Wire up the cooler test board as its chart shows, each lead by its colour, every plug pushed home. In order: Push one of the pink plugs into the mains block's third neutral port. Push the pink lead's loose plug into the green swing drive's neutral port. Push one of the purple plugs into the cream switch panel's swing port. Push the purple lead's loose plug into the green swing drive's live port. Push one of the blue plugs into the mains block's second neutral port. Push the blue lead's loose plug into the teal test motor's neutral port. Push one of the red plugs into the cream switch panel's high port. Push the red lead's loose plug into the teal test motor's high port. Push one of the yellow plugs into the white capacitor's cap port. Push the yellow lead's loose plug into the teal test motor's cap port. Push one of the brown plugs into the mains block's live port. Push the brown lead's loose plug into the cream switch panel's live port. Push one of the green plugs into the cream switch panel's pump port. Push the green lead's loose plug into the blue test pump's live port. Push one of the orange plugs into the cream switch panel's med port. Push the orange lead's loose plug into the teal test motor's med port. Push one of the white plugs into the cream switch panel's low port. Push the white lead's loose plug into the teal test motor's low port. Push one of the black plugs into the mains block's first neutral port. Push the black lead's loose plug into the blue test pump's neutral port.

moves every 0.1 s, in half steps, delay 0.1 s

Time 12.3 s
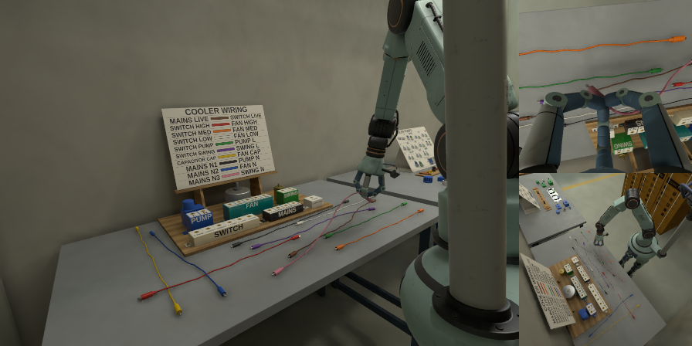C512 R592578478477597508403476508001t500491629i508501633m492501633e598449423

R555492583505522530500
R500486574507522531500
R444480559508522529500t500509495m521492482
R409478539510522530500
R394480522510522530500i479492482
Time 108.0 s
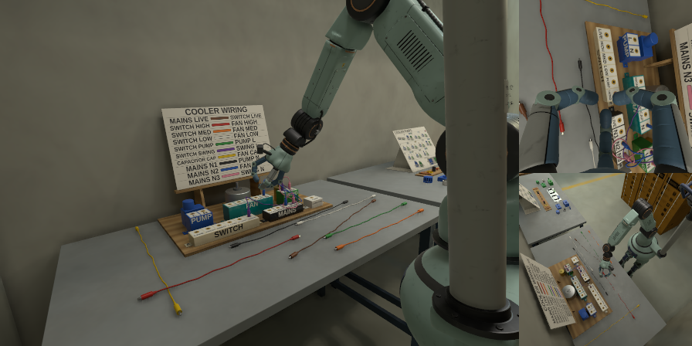C512 R494560461440579513506489599023t500480633i517510633m484510633e564444407

R432520434468518494500
R436522435468518494500
R435522433467520491500
R433522432470520490500
R430522433471520491500
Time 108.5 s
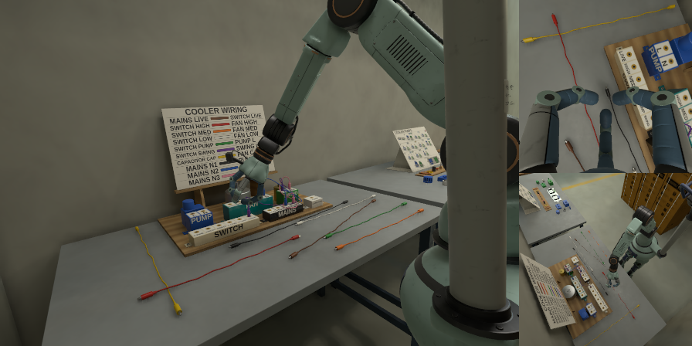C512 R474567440447585497526519595023t500480633i517510633m484510633e550449404

R431522431471522491500
R431522431472522489500
R429522430472522489500
R429522430474524489500
R428524428475526488500
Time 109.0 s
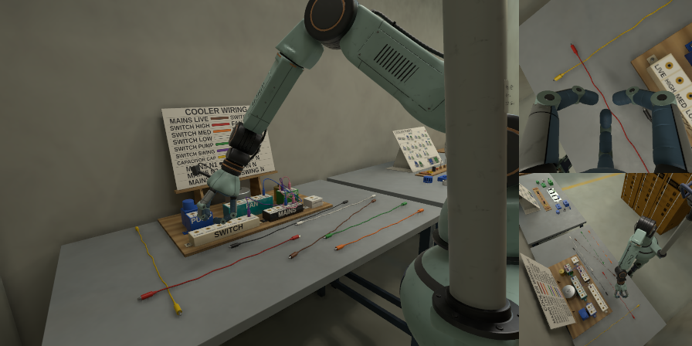C512 R454573420454587485547539579023t500480633i517510633m484510633e536458400

R429528430477526488500
R429538435479524489500
R433548441480524490500
R444556451482524491500
R456560465486520492500
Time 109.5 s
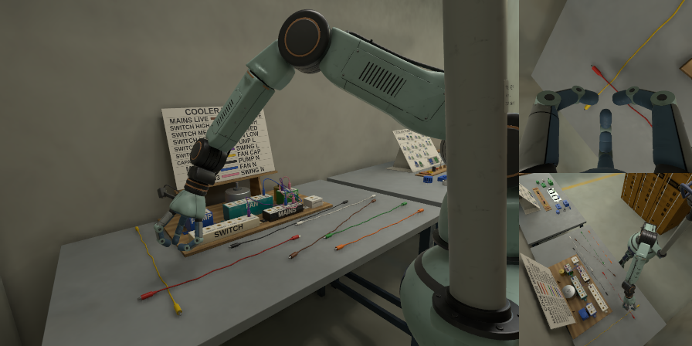C512 R435584402460588477568546557023t500480633i517510633m484510633e521473395

R470552479491512496500
R479542487496506498500
R490522494
R498506499499502502500
R499498502
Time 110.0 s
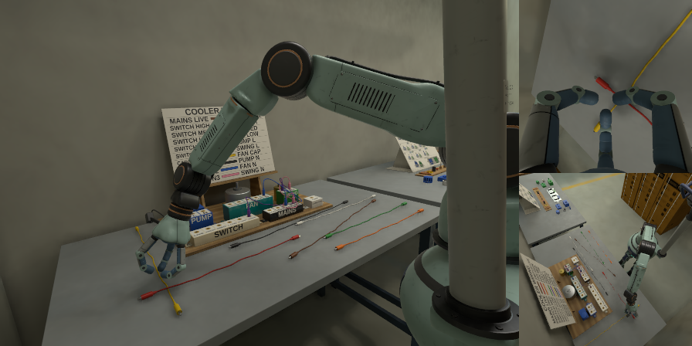C512 R429595397461589475574546548023t500480633i517510633m484510633e515481394

R500500500500500500500
R500500500
hold
hold
hold
R493518495
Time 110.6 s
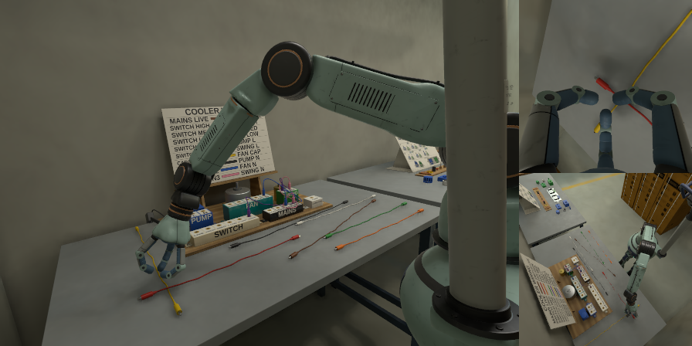C512 R429595397460588475574547548023t500480633i517510633m484510633e516481394

R485538490
R482550486500498500500
R484550487
R490542492
R495530496
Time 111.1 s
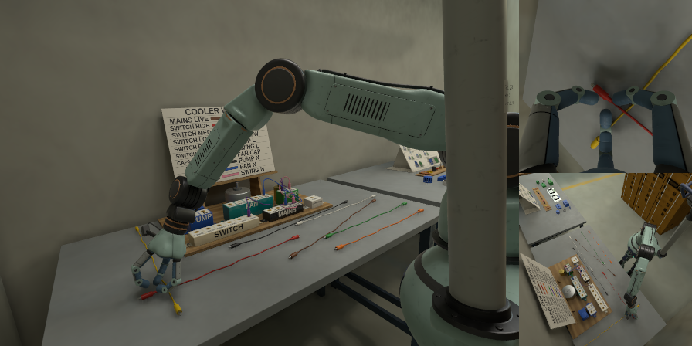C512 R425606395461588474574547548023t500480633i517510633m484510633e511492393

R498514499
R501512498
Rt500501500
Rm499502502
Ri501502502
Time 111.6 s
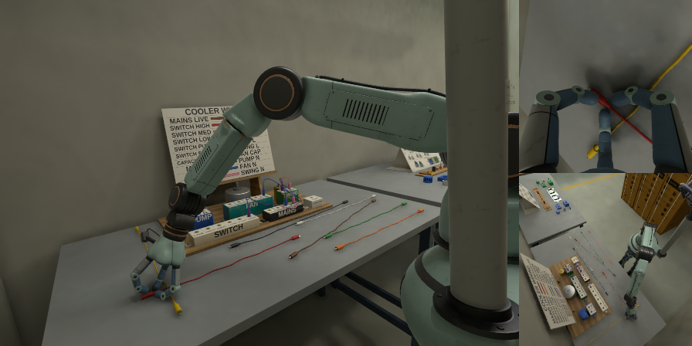C512 R425607395460588475574547548021t500480632i516508631m484508631e511492393

Rt500505501i497499502m503500502
Rm503499501
Ri496499501m504499501
Rt500504500i495498500m504498500
Ri495498500m504498500
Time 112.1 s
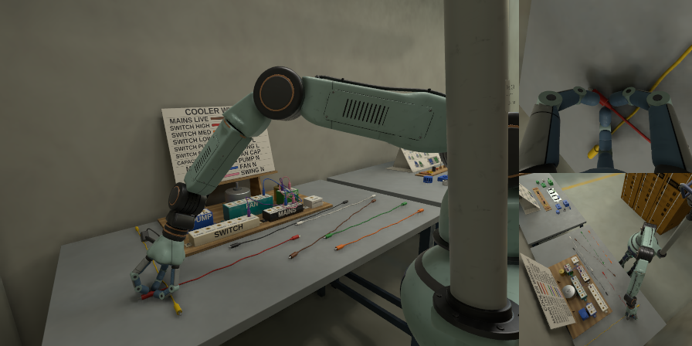C512 R425607395460588475574547548015t500483632i512507633m487507633e511492393

Ri496497500m504498500
Rt500499501i496497500m500500499
Ri495497500
Rt500504498i493497494m507496495
Rt500510495i488494489m513493491
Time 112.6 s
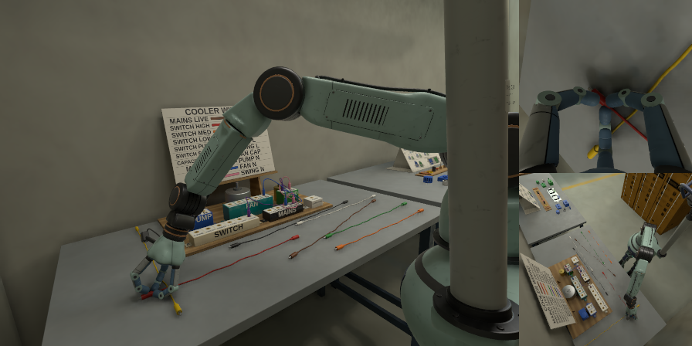C512 R425607395460588475574547548011t500482632i508504634m489506632e511492393

R501508498t500514492i483491483m518491486
R503494499t500511494
R504474502502498501500t500506499i483493486m517492487
R507456505507490505500t500506499
R510448506510480506500i482493485
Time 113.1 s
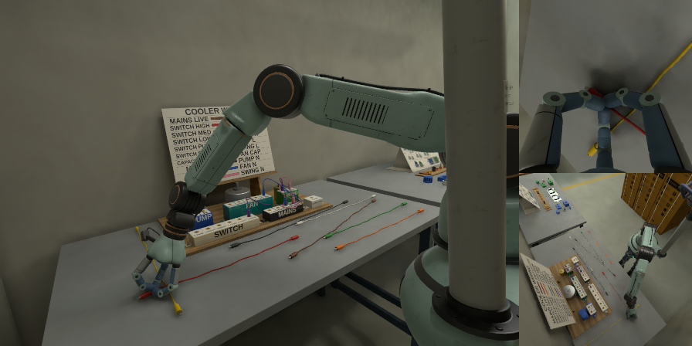C512 R425605395460588475573547549002t500490627i508501632m491502631e511490393

R510448506511476509500t500507497i481493484m518492485
R510450508514472512500
R511452511516470513500i480492484
R514454514518470514500m518492485
R516458519518472514500t500508496i480492483
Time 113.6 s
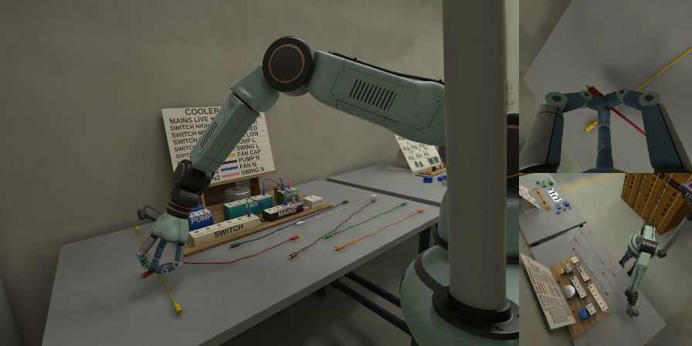C512 R428590397457587477552545573001t500491628i508501633m492502632e518476393

R519462523518474514500m519492484
R519468527520472515500i479492483
R520472530520472515500t500508495i479492482
R523476533520474515500m519491483
R524480536520476515500
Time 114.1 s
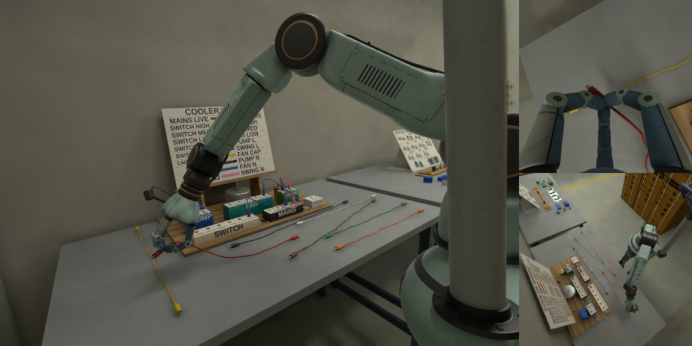C512 R433581404451585481528536589001t500491629i508501634m492502633e524468395

R524486538522476515500t500509495
R521488539524476516500
R521492539524476514500
R522492537524478514500m520491483
R524494538524480514500i478491481
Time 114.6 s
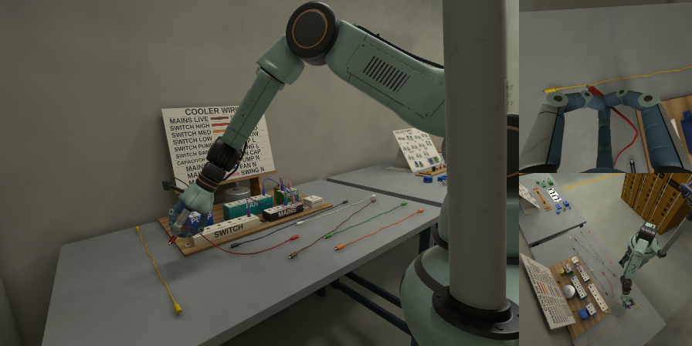C512 R440577416443581487500515599000t500492629i508501634m492502633e531462399

R522494537524480514500
R520492536524480514500
R520492536527480513500t500509494
R522492537529482514500
R522492537529482514500
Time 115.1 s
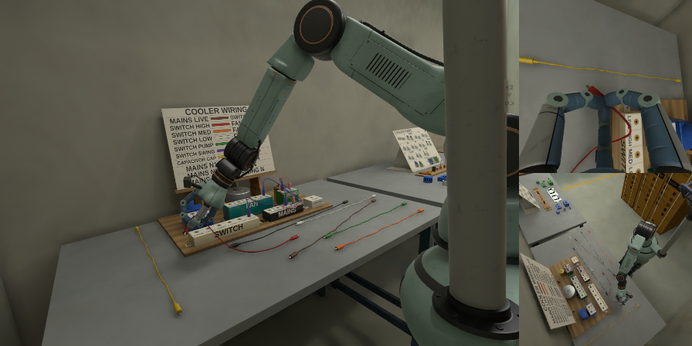C512 R445575425435576494482493598000t500492630i508501634m492502634e535460402

R522494537530482512500
R521494539530482510500
R523492539530482510500
R524492538532482511500
R524494538532484511500
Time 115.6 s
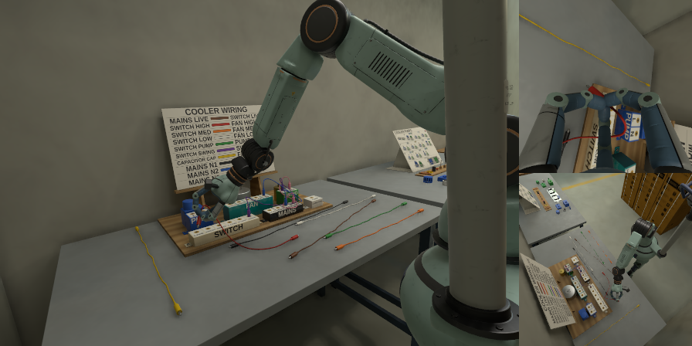C512 R452573436428569502468465588000t500492630i508501634m492502634e539459406

R522494537533484509500
R521492539534484507500
R521492539532486506500
R519494538533486505500
R518494540535486505500
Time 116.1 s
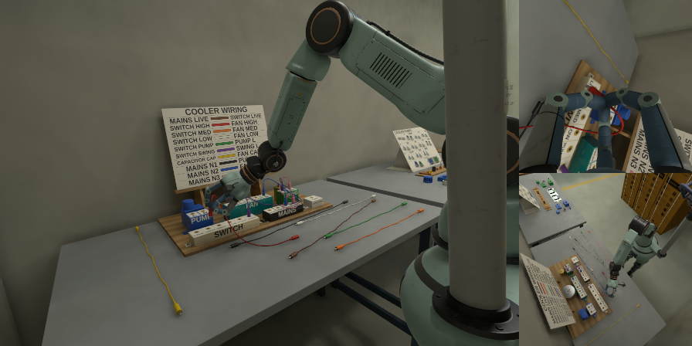C512 R458570446422562510459438567000t500492630i508501634m492502634e543458410

R513496542535488503500
R507498542533488503500
R495498539534488501500
R483502536534488501500
R465510529535488499500
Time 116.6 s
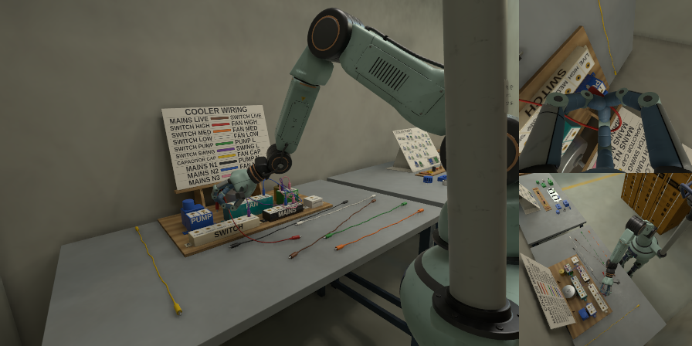C512 R460569458418555518454419538000t500492630i508501634m492502634e545461414

R453522520533490498500
R454542514522494498500
R464560509509498499500
R481558505
R493544501
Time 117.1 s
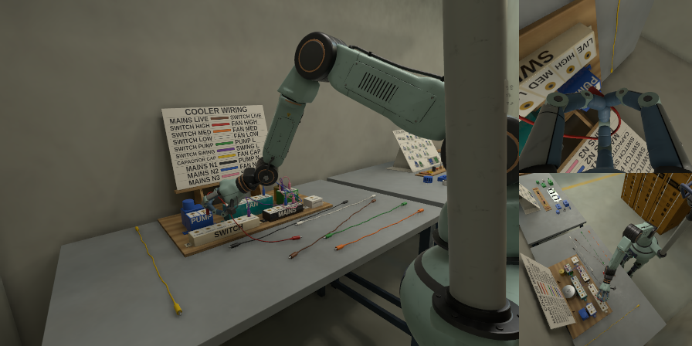C512 R449580464417551523451414514000t500492630i508501634m492502634e535475419

R498524499
R501508498502500501500
hold
R500500500
hold
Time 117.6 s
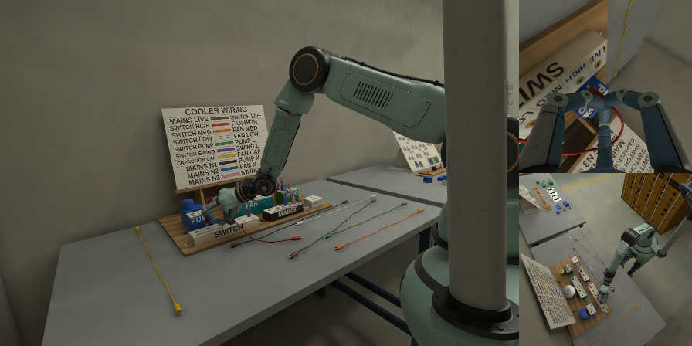C512 R448584464417551524451414513000t500492630i508501634m492502634e534478420

hold
hold
hold
hold
hold
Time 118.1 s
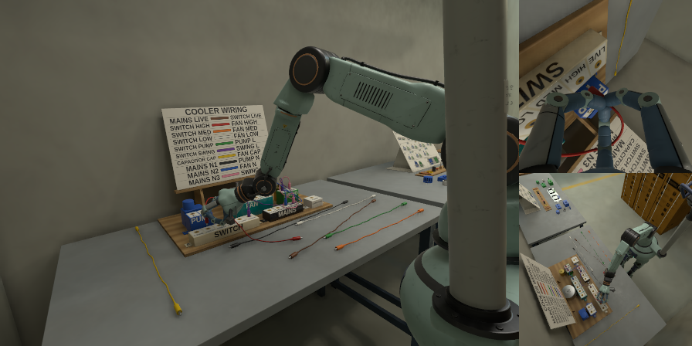C512 R448584464417551524451414513000t500492630i508501634m492502634e534478420

hold
R502502501496500500500
R503506503494500500500
R503512503494500500500
R502514501493500501500
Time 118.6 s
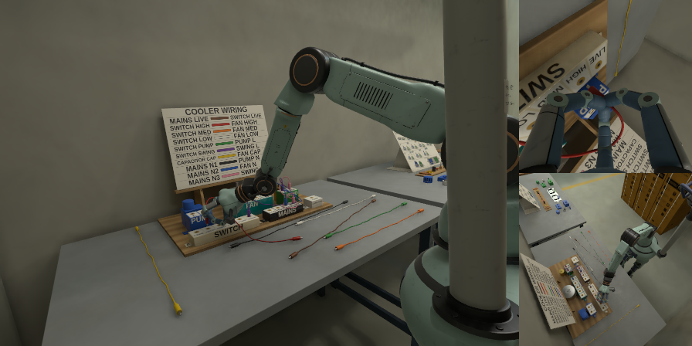C512 R449585464417551523451414515000t500492630i508501634m492502634e534478420

R502512501
R502510501498500499500
R500510500
R498512499
R500516500m520490482
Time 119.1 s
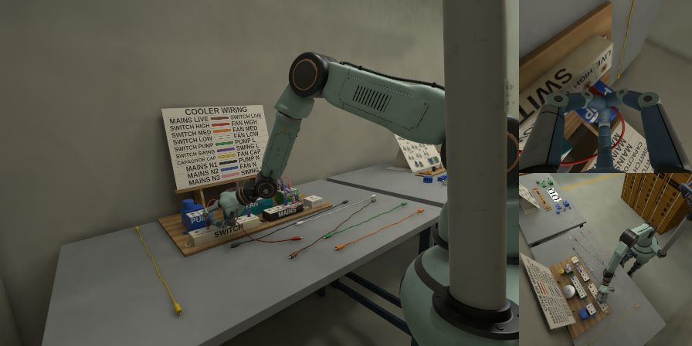C512 R449588464417552521451415519000t500492630i508501634m492503634e534480422

R500518500499500497500
R500522500
R500524500
R500524500499500497500
R497522501t500508494i477489480m521489481
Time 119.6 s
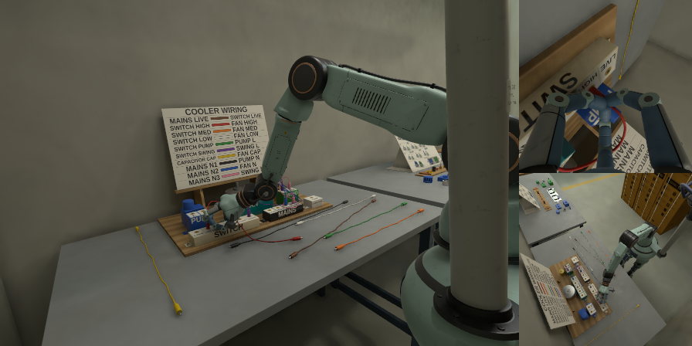C512 R449590464417552521451415519000t500493630i508502635m492504634e533482422

hold
Rt500508494
R497516501
R497510501
R500506500
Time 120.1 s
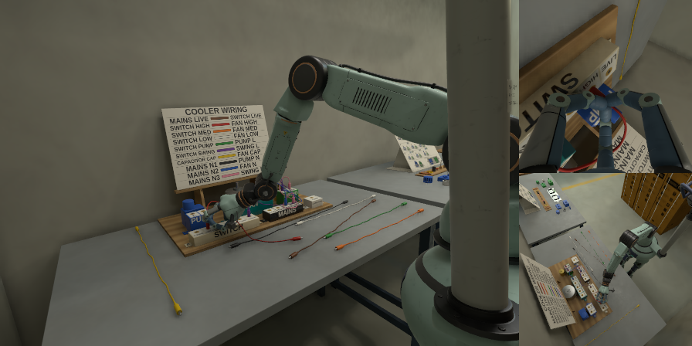C512 R449590464418553521450415519000t500494630i508503635m492504634e533482422

R500502500
Rt500509493
hold
R500502500
hold
Rt500509493
Rt500504496i484493486m514493487
Rt500495500i497501493m502500494
Rt500488503i507507497m492505498
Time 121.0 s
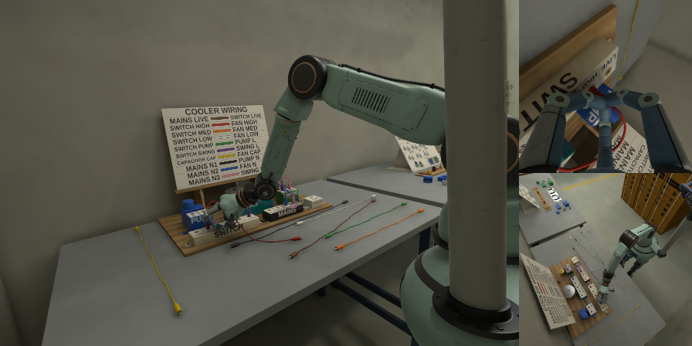C512 R449590464418553521450415519000t500493630i508502635m492503634e533482422

R500502500t500488504i509508498m491507499
Rt500487504i509507501m491506501
Rt500489503i504503501m496503501
Rt500489502
R504508500t500490503i500499500
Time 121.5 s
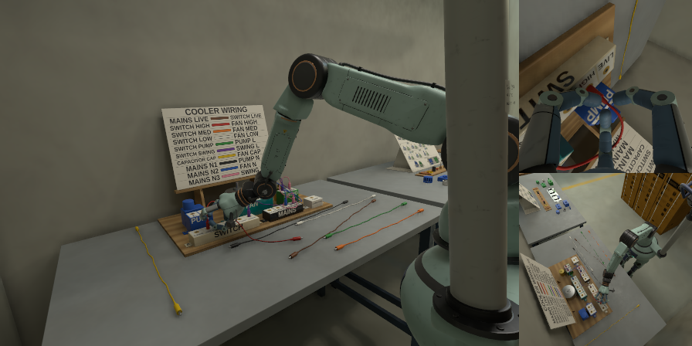C512 R449589464418553521450415519020t500485631i517510632m483510633e534481422

R512498496t500490503
R522486494t500490504
R538468492
R550452488500498500500t500499501
R555444486497492490500t500506499
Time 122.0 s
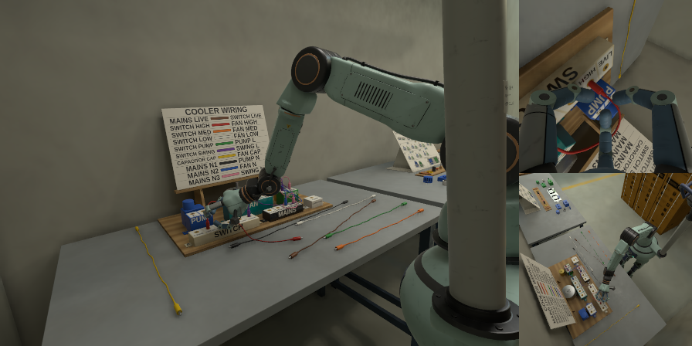C512 R455584463418553521450416519028t500473635i517509632m483510633e539472420

R557444486494486483500t500507498
R550456488492484477500
R542470491493484474500
R539482494493484474500
R538488496492484473500
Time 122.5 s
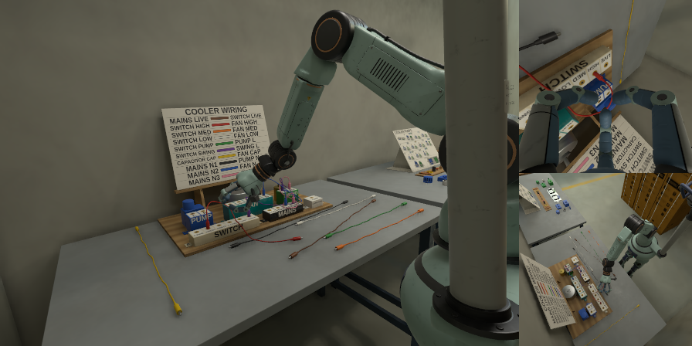C512 R468573459426566509435425516023t500480633i517509632m483510633e548460416

R538496496492486471500
R540500497495486470500
R543504496496486468500
R543506496495486465500
R542508498495488464500
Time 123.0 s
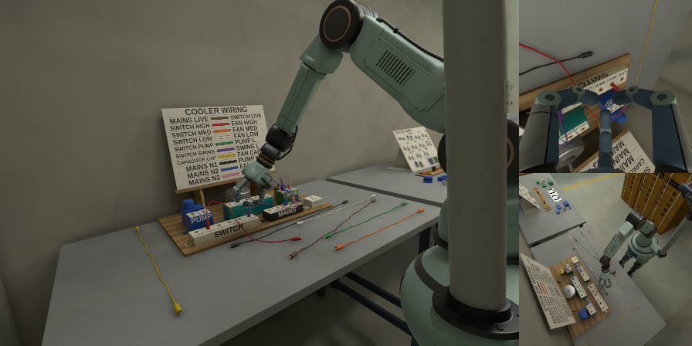C512 R480572457447585495415447509023t500480633i517509632m483510633e552455415

R544510498496488462500
R542512498499488461500
R541514499501488461500
R539516499501490461500
R538518498503492460500
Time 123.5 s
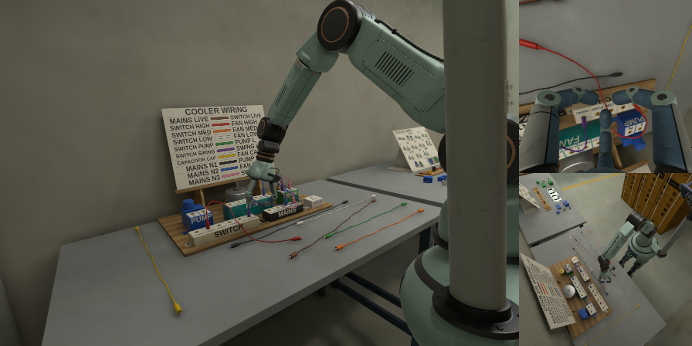C512 R493575456479597489402479500023t500480633i517509632m483510633e549457415

R535520499505492461500
R535522499507490462500
R534526501507492462500
R530528499509492461500
R530532499511492461500
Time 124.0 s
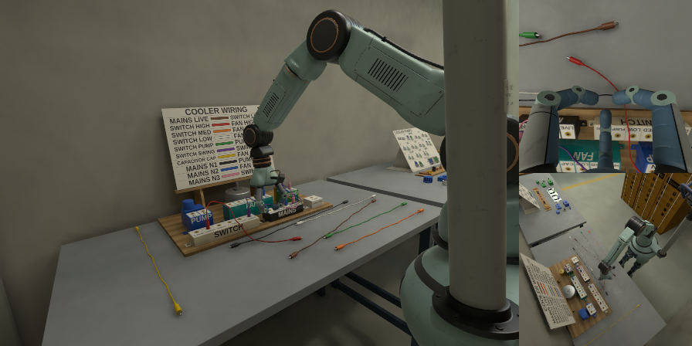C512 R504582455515599492401515492023t500480633i517509632m483510633e541464415

R527532498512492464500
R524536499514494467500
R521536502513494473500
R518536503510494480500
R517534500505498487500
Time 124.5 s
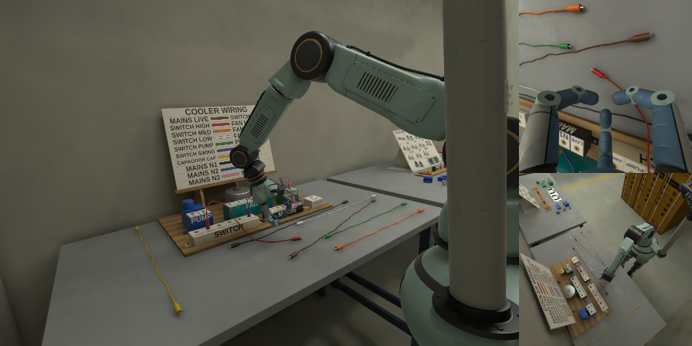C512 R511590456542591503410542489023t500480633i517509632m483510633e534472415

R511522500502500494500
hold
hold
hold
R514518497500498500500
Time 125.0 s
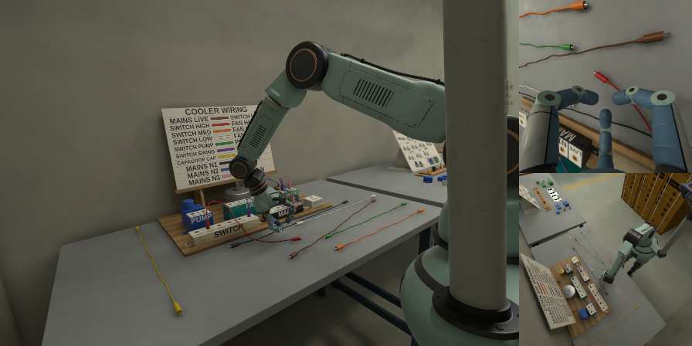C512 R513595456547588506412547489023t500480633i517509632m483510633e532476416

R527536496500496500500
R534548496500494500500
R532550496500494500500
R520542497500496500500
R507532499
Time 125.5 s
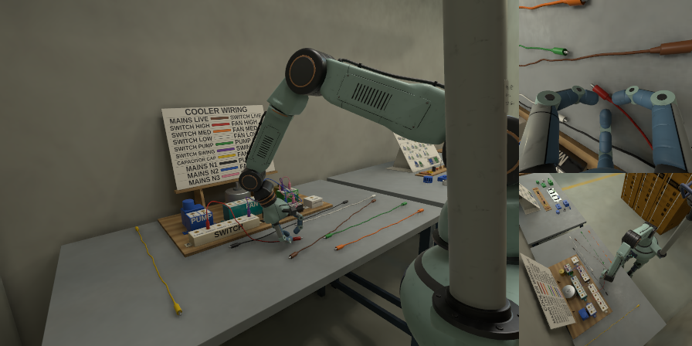C512 R520605455547588508413547486023t500480633i517509632m483510633e531479418

R502518501
Rm500501501
Rt500501500i500502501
Ri500503502m500502502
hold
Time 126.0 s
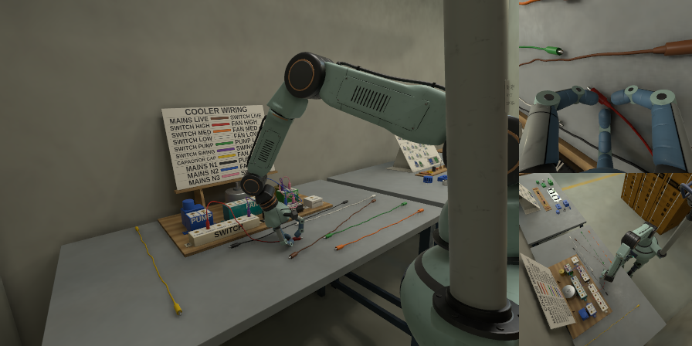C512 R521607455546588508413547485021t500480632i517508631m484508631e531481419

Rt500505501i496501502m503500502
Rt500505500i496500501m504499501
Ri496499501m504499501
Rt500504500i496498500m504498500
Ri496498500m504498500
Ri496498500m504498500
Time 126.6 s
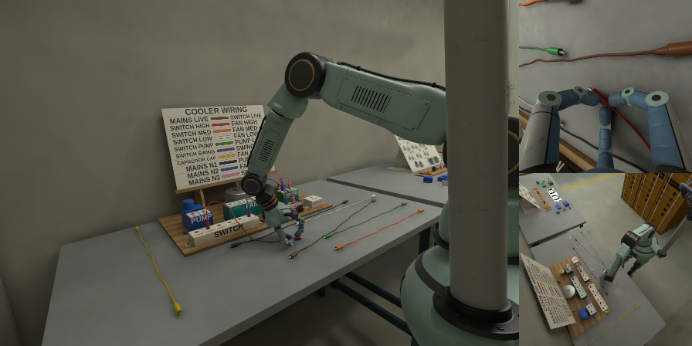C512 R521607455547588508413547485012t500482632i511506632m489506633e531481419

Rt500499501i496498500m504498500
Ri496498500m500501500
Rt500502499i496498497m504498497
Rt500508496i490495492m511495492
Rt500513493i485492486m517492486
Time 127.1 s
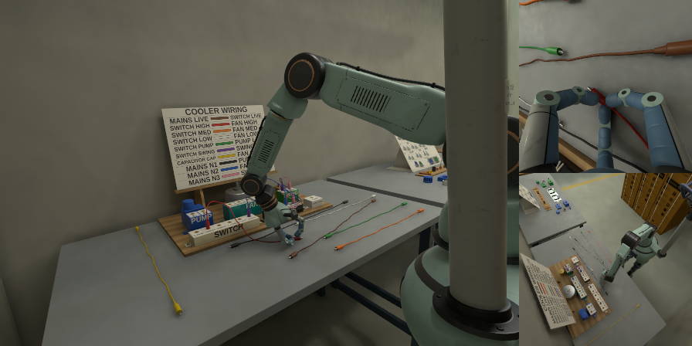C512 R521608455547588508413547485009t500482631i509504633m490504633e531481419

Rt500513493i483492485m518491485
R501504498t500509497
R498488499t500506499i483494486m517493486
R494470498499500502500
R491450496498504510500t500506498i482493486m518493486
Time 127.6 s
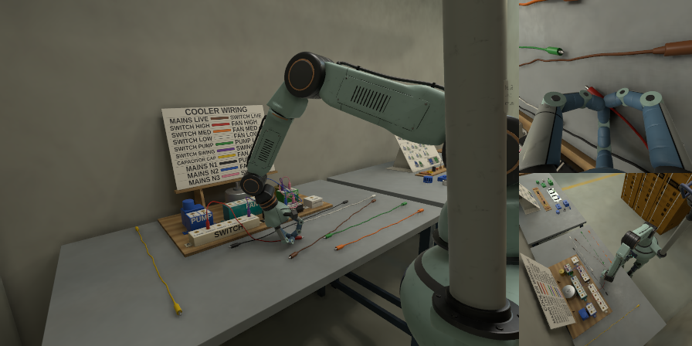C512 R520605455546588508413547485001t500491627i508501632m492502632e532479418

R490438498495508517500t500506497m519492485
R490432503494510526500
R489432506494512532500t500507496i481493484
R487434510495512535500m519492484
R485438516495512535500
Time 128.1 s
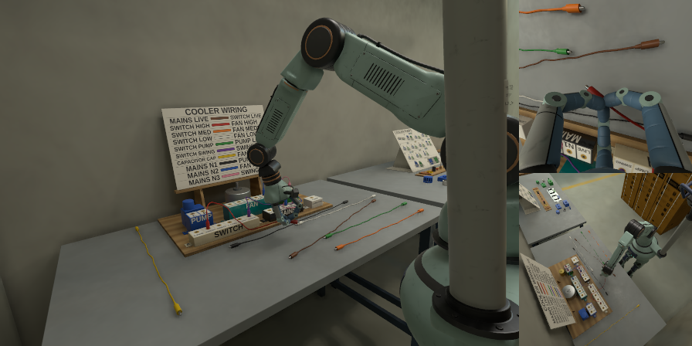C512 R517589455526597502404526492001t500491628i508501633m492501633e541465415

R482444523495512535500t500508496
R481448531497512535500
R479454537499512534500i480492484m520492483
R478458539501514535500m520491483
R476462542503512536500i480492483
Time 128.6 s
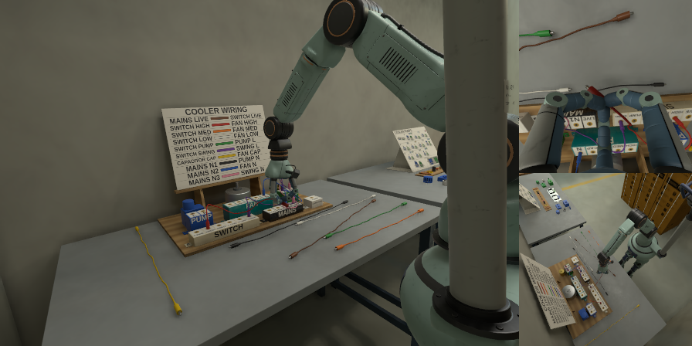C512 R510573464490600499401491504001t500491629i508501633m492502633e556453414

R477466547505512536500t500508495
R475470546505514535500m521491482
R470472546505514535500
R467476545506512533500t500509495
R461480543508514533500
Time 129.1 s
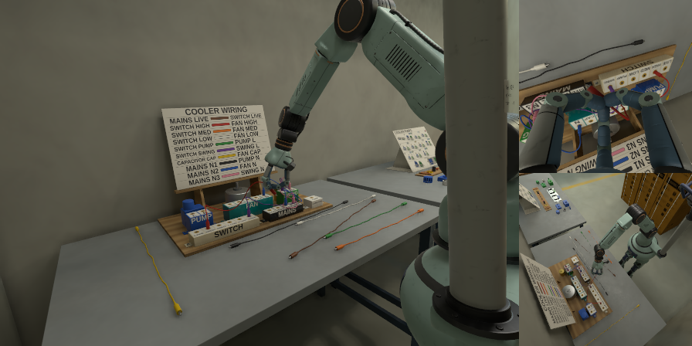C512 R502565476463593506409462514000t500491629i508501634m492501634e561451415

R455486542510516534500i479492482
R453490541510516534500
R452494539509516532500t500509494i479491482
R450500534510516530500
R451502530510514528500
